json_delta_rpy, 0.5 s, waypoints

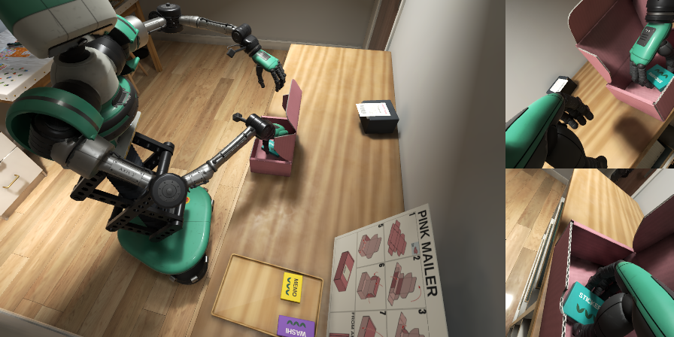R 578 25 818, 0 -1 -100, 59 81 0, 47, tips 15 13 125, 21 76 126, 4 75 125, -12 75 122, -27 71 109. L 580 241 937, 13 -9 -99, -81 57 -16, 57, tips 15 -11 124, 21 -83 125, 4 -83 126, -12 -83 121, -27 -85 109. Base. Camera 541 -687 1591, -4 62 -79, 100 -1 -6

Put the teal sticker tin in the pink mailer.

{"right": {"position": {"x": 0.0, "y": -0.3, "z": -0.4}, "rotation": {"roll": 0.0, "pitch": 0.0, "yaw": -0.1}, "grip": 0.69, "thumb": {"thumb_x": 0.0, "thumb_y": -8.1, "thumb_z": 0.0}, "index": {"index_x": 0.1, "index_y": 11.5, "index_z": -0.1}, "middle": {"middle_x": -0.1, "middle_y": 11.3, "middle_z": 0.0}, "ring": {"ring_x": -0.1, "ring_y": 11.7, "ring_z": 0.0}, "little": {"little_x": 0.1, "little_y": 16.3, "little_z": 0.0}}, "left": {"position": {"x": 0.1, "y": -0.1, "z": -0.2}, "thumb": {"thumb_x": 0.1, "thumb_y": 0.3, "thumb_z": 0.0}, "index": {"index_x": 0.0, "index_y": -0.2, "index_z": 0.0}, "middle": {"middle_x": 0.0, "middle_y": -0.2, "middle_z": 0.0}, "ring": {"ring_x": 0.0, "ring_y": -0.2, "ring_z": 0.0}, "little": {"little_x": 0.0, "little_y": 0.9, "little_z": 0.0}}, "base": {"forward": 0.0, "left": -0.1, "turn_left": 0.0}}
